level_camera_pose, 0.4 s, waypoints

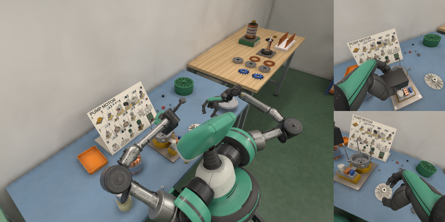R 228 878 957, -26 93 -28, -75 -1 66, 37, tips 15 21 124, 24 73 126, 6 73 126, -10 40 66, -21 39 59. L -14 786 789, 29 91 31, 74 -1 -67, 39, tips 15 -19 124, 23 -74 125, 7 -74 125, -10 -42 56, -22 -41 51. Base. Camera 1056, -2 66 75, 100 3 0
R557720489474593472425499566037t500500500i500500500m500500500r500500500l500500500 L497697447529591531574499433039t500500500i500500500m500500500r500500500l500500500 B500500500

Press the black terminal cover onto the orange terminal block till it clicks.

Rl499500500 L507711454528590532576499435025t504457483i498524493m499522492l501501501
